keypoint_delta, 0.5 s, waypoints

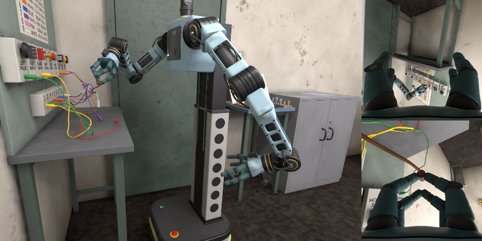R -337 39 871, -19 67 -72, 97 0 -25, 7, tips 19 -12 130, 19 11 130, -19 5 128, -19 -5 128. L 200 378 752, -84 39 38, -37 12 -92, 112, tips 19 66 131, 19 -66 131, -19 -66 131, -19 66 131. Base. Camera 1101, 1 24 97, 100 -2 0

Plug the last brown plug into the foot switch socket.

R500500499507500499494500502t500524487i501465476m500472480r500527481 L500500500500500499500501500t500500500r500500500 B500500500
